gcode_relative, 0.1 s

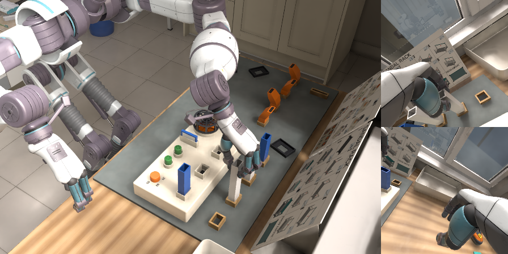R 642 -623 235, 0 0 -100, 97 -26 0, 45, tips 22 26 153, 30 90 155, 6 91 155. L 912 -265 168, 0 0 -100, -100 -1 0, 16, tips 21 -39 153, 34 -76 154, 9 -77 154. Base. Camera 1240 -1025 1077, -40 62 -68, 83 55 1

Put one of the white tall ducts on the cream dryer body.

T1 G91 G1 X0.0 Y0.0 Z0.0 A0.0 B0.0 C0.0 S44.6
T2 G91 G1 X0.2 Y0.0 Z7.9 A0.0 B0.0 C0.0 S1.9
